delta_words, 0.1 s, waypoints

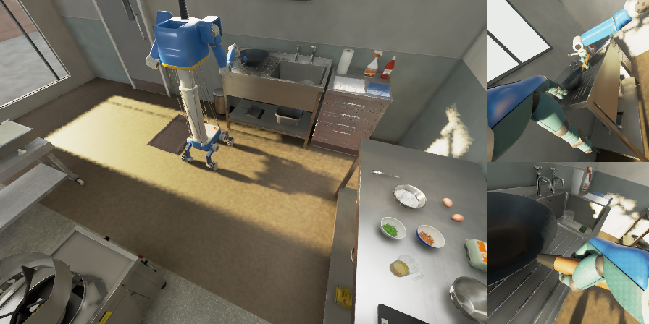R -20 916 2277, -1 89 45, 96 13 -24, 0, tips 15 40 122, 21 48 124, 5 39 120. L -596 848 2263, 45 88 13, -84 47 -26, 96, tips 15 12 123, 21 -106 124, 4 -106 125. Base. Camera 1724, -2 75 67, 100 2 0

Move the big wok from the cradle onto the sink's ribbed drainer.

R left 1 down 1 near 1 tipaway 3 tipright 1t503525489i497470480m500497497 L left 1 tipaway 0 B500500500
